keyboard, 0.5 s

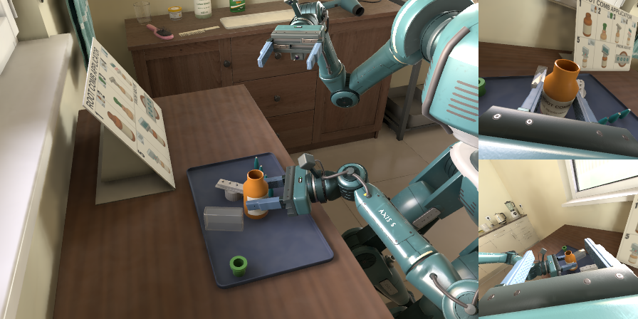R 86 342 811, -38 17 -91, -91 9 39, 99. L 8 574 643, -95 26 15, 16 0 99, 52. Base. Camera 637, -3 59 80, 100 4 0

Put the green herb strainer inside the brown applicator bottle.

R> a37 f53 s90 i8 q6 l9 x24 L> d67 r2 s1 e12 x5
